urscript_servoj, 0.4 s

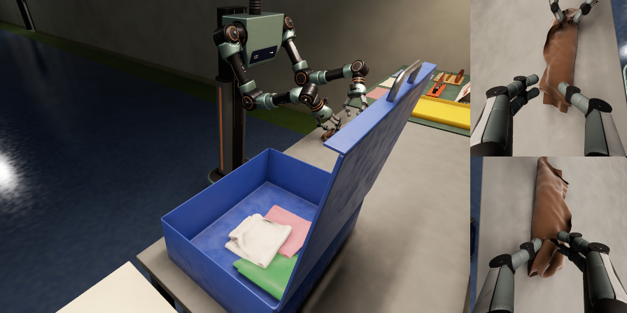R joints 22 -6 92 25 -89 -1, 609 -84 873, 37 51 -78, 90 -1 43, 23, tips 0 -20 146, 12 21 147, -12 21 147. L joints 33 -3 81 31 -93 3, 640 83 907, 28 -56 -78, -94 0 -34, 30, tips 0 24 146, 12 -24 147, -12 -22 146. Torso joints 689. Base. Camera 1051 -1263 1458, -56 63 -54, 74 67 0
servoj([0.3916, -0.1019, 1.6009, 0.4319, -1.5487, -0.0100]) # right
rq_move(208) # right
set_thumb([0.000, -0.020, 0.146]) # right
set_index([0.012, 0.021, 0.147]) # right
set_middle([-0.012, 0.021, 0.147]) # right
servoj([0.5814, -0.0573, 1.4144, 0.5432, -1.6247, 0.0467]) # left
rq_move(195) # left
set_thumb([0.000, 0.024, 0.146]) # left
set_index([0.012, -0.024, 0.147]) # left
set_middle([-0.012, -0.022, 0.146]) # left
set_torso([0.689])
set_base([0.000, 0.000, 0.0000])

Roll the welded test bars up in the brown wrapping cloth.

servoj([0.4278, -0.1052, 1.5683, 0.4102, -1.5896, 0.0166]) # right
rq_move(240) # right
set_thumb([0.000, -0.010, 0.146]) # right
set_index([0.012, 0.013, 0.147]) # right
set_middle([-0.012, 0.013, 0.147]) # right
set_index([0.012, -0.023, 0.147]) # left
set_middle([-0.012, -0.023, 0.146]) # left
